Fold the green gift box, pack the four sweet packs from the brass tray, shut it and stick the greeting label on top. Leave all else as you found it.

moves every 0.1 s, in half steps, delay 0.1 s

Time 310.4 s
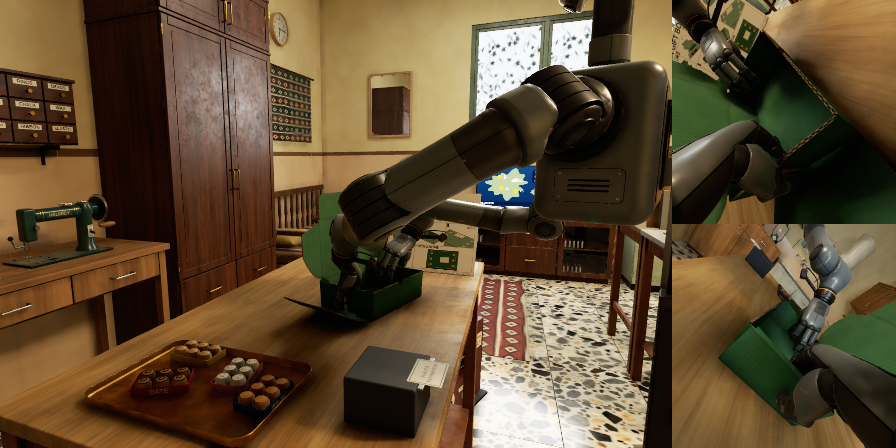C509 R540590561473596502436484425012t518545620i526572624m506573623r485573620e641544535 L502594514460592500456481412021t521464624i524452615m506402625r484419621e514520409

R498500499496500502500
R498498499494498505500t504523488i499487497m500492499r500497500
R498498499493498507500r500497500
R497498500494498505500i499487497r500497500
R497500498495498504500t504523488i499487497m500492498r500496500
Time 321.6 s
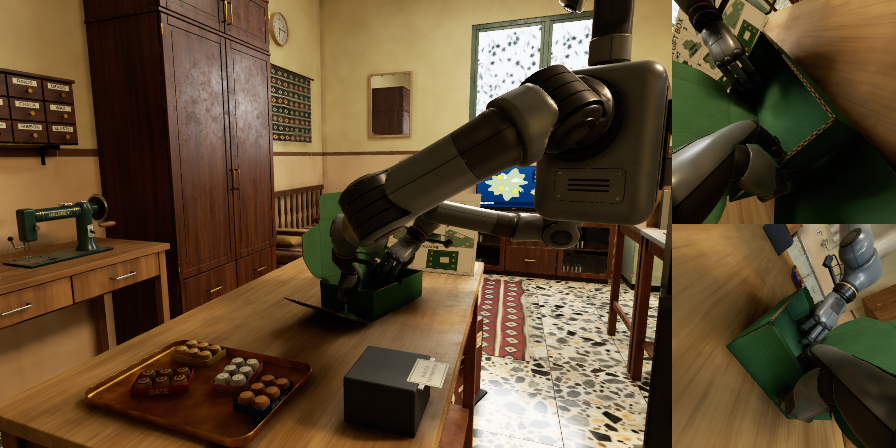C509 R541591561467591524434496425004t517546621i525566623m506567624r486568621e648548528 L502594514460592500456481412021t522464624i524452615m506402625r484419621e514520409

R500498503486492512500
R499498504486494512500
R499498504486494512500
R500496503490494510500t505525486m500490496r500493498
R499498502493496507500 Lm500494499
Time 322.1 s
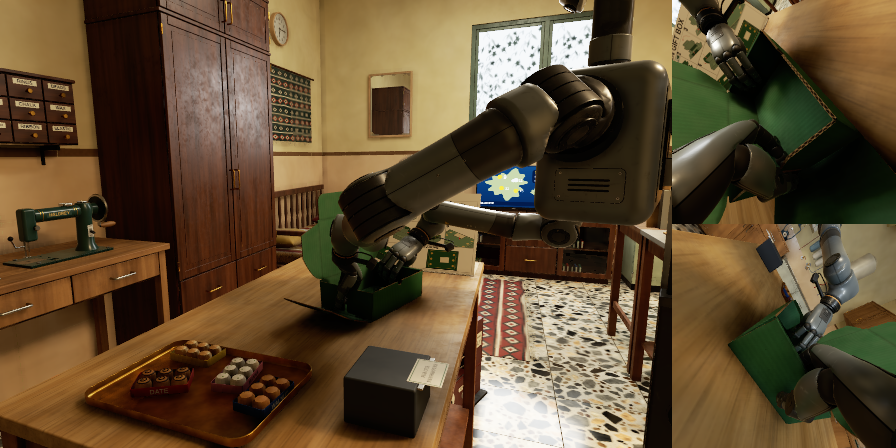C509 R541591561456589511441481422003t517547621i525566624m506568624r485569621e648548529 L502594514460592500456481412021t522464624i524452615m506402625r484419621e514520409

R499498502 Lm500492499
Lm500489498
Lm500487499
Lm500488499
hold
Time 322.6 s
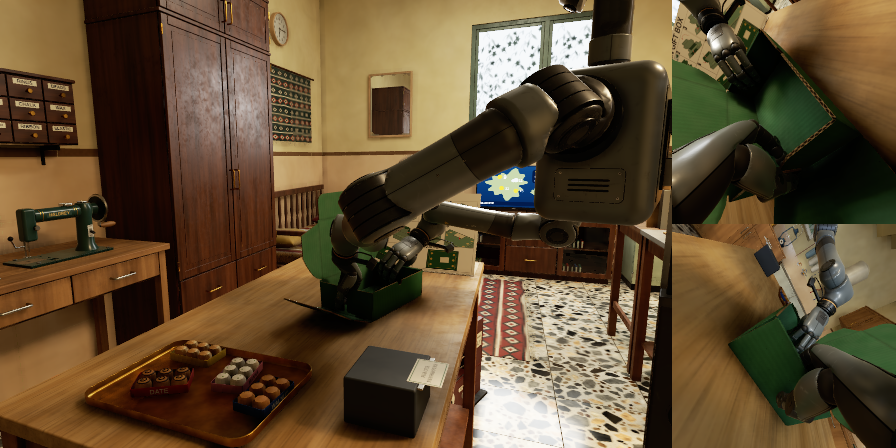C509 R541591561455589509442478422003t517547621i525566624m506567624r485569621e647548529 L502594514460592500456481412021t522464624i524452615m506401624r484419621e514520409

R500500500505502503500
R500504497518506503500t506524487
R501506496527510507500
R501506496529510511500
R501506496530510514500
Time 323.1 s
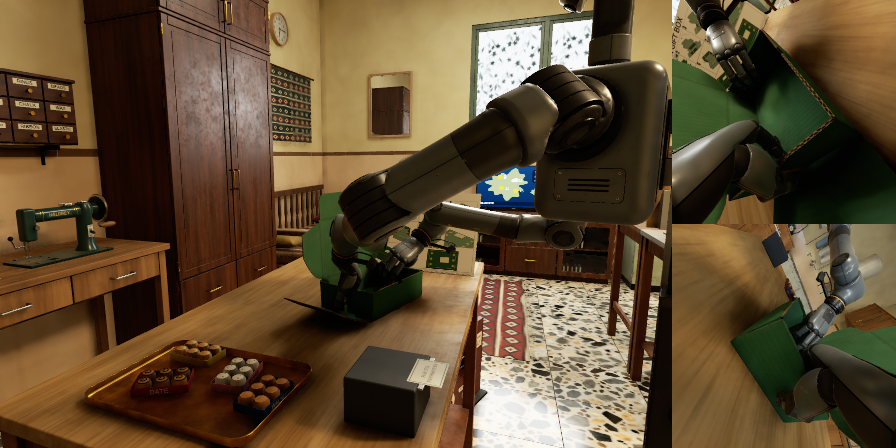C509 R541592561454586521439487422003t517547621i525566624m506567624r485569621e651549527 L502594514460592499456480412022t521464624i524452615m506400624r484419621e514520409

R500508497528510515500
R501510498525508520500
R501514498525504523500
R502518501519504518500
R502524501510502510500
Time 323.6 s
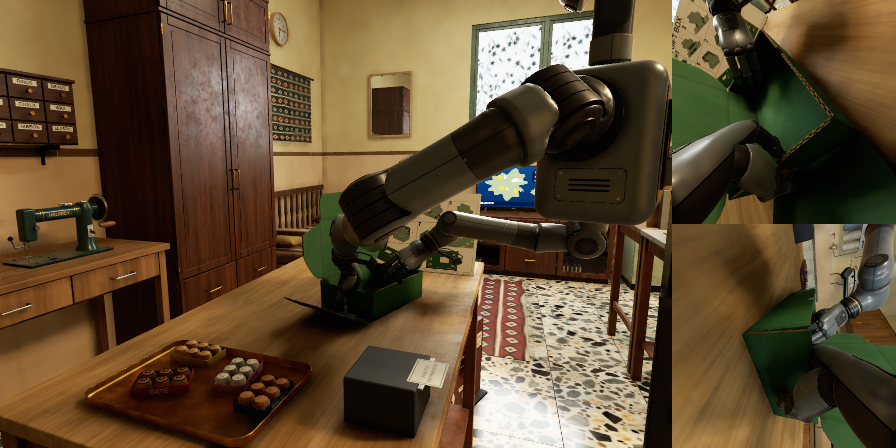C509 R541591561444569546434496425004t519545622i525565623m506566624r486567621e660553516 L502594514460592499456480412022t521464624i524452615m506400624r484419621e514520409

R503528502
R502532504t503528484m500492497r500495499
R502534504
hold
hold
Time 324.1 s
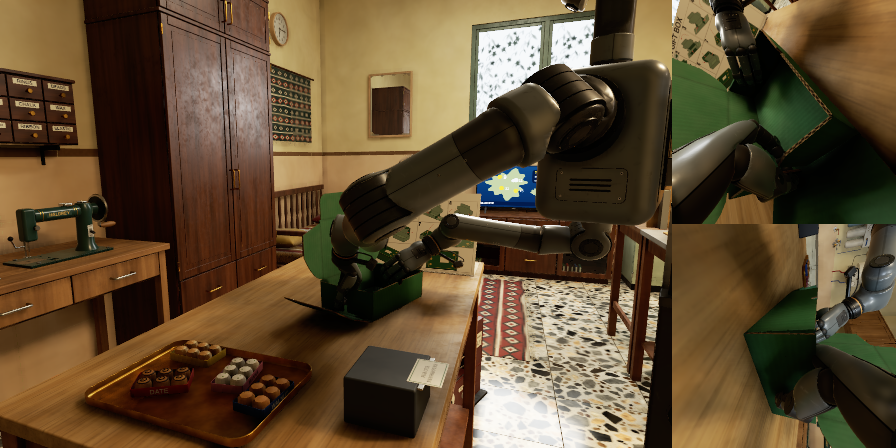C509 R541592561444569547433496426004t518546621i525565623m506567624r486568621e660553516 L502594513460592500456480412022t521464624i524452615m506399624r484419621e514520409

R502534504t503522489i499491497m500494498r500496499
Rt502515494i500495499m500496499r500497499
R502536504t501510496i500498499m500498499
Rt501507497i500499500m500499499r500498499
Rt500505498i500501500
R502538504t500503499i500502501m500499500r500499500
Rt500502499m500500501
Ri500502500
R504540505t500502500
Rt500501500
R504540505i500501501
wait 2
R504532505t501510497i500495499m500498499r500498500 L502514501t502490497i500506497m500500501
R504524505t503521491i499489497m500494498r500497499 L502510501t499500500i500501500m500500501
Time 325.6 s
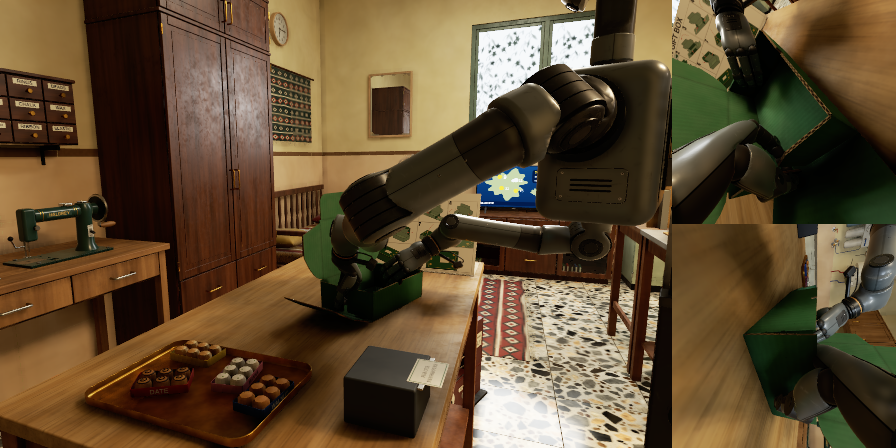C509 R541592560444569546433495426010t517542623i526569625m506567625r486567621e659554516 L502594513460592500456480412022t521464624i524452615m506399624r484419621e514520409

R504522505t505531483i499483494m500491496r500495499 L502508501t500501500i500499500m500499500r500499500
Lt500501500i500498501m500497500r500498500
R504520505t505530483i499486495m500491497 L501504498t500501500i500497501m500496500r500497500
Rt505530483 L501496498t500503500i500495502m500495500r500496500
Rr500495498 L504472498501496496500t498515499i502480506m500492500r499492500
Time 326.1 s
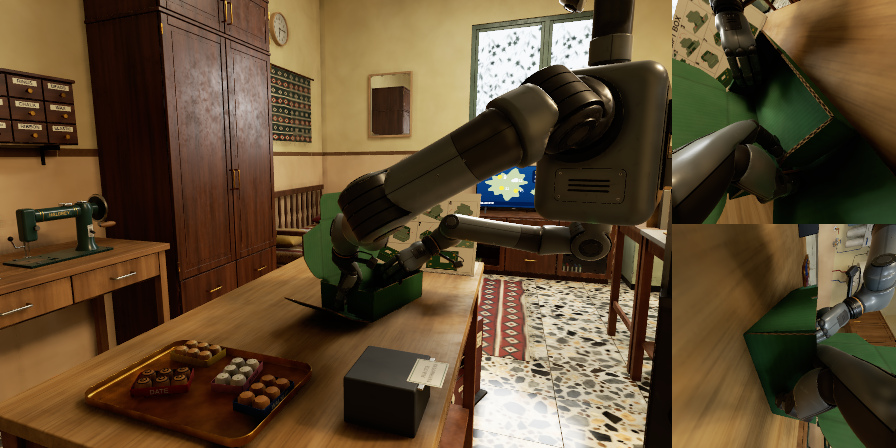C509 R541592561444569547433496426004t517545622i525564623m506566624r486567621e660554516 L502594513460592498456479412027t521467625i524449616m506398624r484416621e514519409

L506448495507490490500t497525499i502472507m500493500r499487500
L508436489510488490500t497528499i503469506m500497500r499484500
L506436482513486489500t498525499i503472503m500501500r499487500
L489438463515484486500t499521499i502476501m500502501r499492500
L476444441517482483500t499517498i502482499r499494500
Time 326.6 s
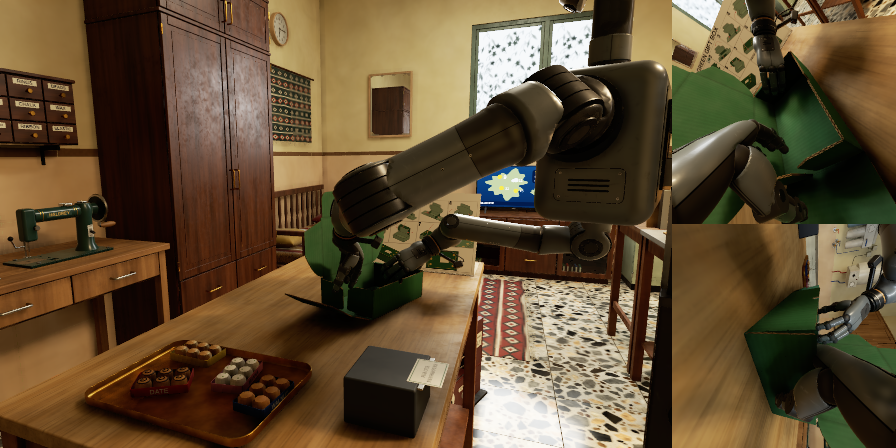C509 R541592561444568547433496426004t517545622i525565623m506566624r486567621e660553516 L504579509468595503464491407083t517500624i528409625m506392624r482397621e513516401

L467448425518480481500t500510498
L462454419518480481500i500496499
L459464417517482483500
L456472417517482483500
L450490415516482482500
